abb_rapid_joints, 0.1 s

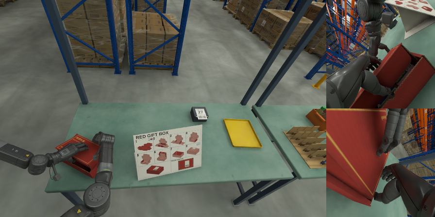R joints 79 24 -87 53 108 -47 -73, 657 -120 69, 34 -5 -94, 13 99 0, 50, tips 15 15 124, 21 79 125, 4 79 125, -12 80 122, -27 81 110. L joints 89 16 -110 101 19 -61 86, 533 -49 103, 39 -1 -92, -82 44 -36, 80, tips 17 -1 125, 21 -97 125, 4 -94 125, -12 -90 122, -27 -91 109. Torso joints 314. Base. Camera 196 -574 1014, 69 13 -71, 28 -96 9
T_ROB_R: MoveAbsJ [78.8,24.4,-86.8,52.7,108.3,-46.9,-72.9], vmax, fine, tool0;
T_ROB_R: g_MoveTo 49.6;
T_ROB_R: Set_thumb [15.2,14.7,124.0];
T_ROB_R: Set_index [21.0,79.3,125.0];
T_ROB_R: Set_middle [3.9,79.1,125.1];
T_ROB_R: Set_ring [-12.1,79.7,121.9];
T_ROB_R: Set_little [-27.0,81.3,109.6];
T_ROB_L: MoveAbsJ [89.2,16.0,-110.4,101.0,18.8,-61.2,86.2], vmax, fine, tool0;
T_ROB_L: g_MoveTo 79.8;
T_ROB_L: Set_thumb [17.0,-0.8,125.4];
T_ROB_L: Set_index [21.2,-97.4,124.8];
T_ROB_L: Set_middle [4.3,-93.8,125.4];
T_ROB_L: Set_ring [-12.2,-90.5,121.6];
T_ROB_L: Set_little [-27.1,-91.1,108.5];
Set_torso [313.9];
Set_base [0.0,0.0,0.0];

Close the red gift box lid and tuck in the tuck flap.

T_ROB_R: MoveAbsJ [78.8,24.4,-86.8,52.6,108.3,-47.0,-73.1], vmax, fine, tool0;
T_ROB_R: g_MoveTo 49.7;
T_ROB_R: Set_thumb [15.2,15.4,124.1];
T_ROB_R: Set_index [21.8,79.3,125.0];
T_ROB_R: Set_middle [3.9,79.7,125.2];
T_ROB_R: Set_ring [-12.1,79.8,121.9];
T_ROB_L: MoveAbsJ [92.1,14.9,-110.0,98.8,30.0,-59.6,80.0], vmax, fine, tool0;
T_ROB_L: g_MoveTo 68.7;
T_ROB_L: Set_thumb [16.2,-1.7,125.6];
T_ROB_L: Set_index [20.8,-95.6,125.0];
T_ROB_L: Set_middle [4.3,-94.2,125.4];
T_ROB_L: Set_ring [-12.3,-91.1,121.6];
T_ROB_L: Set_little [-27.3,-92.3,108.7];
Set_base [-0.1,0.0,0.0];
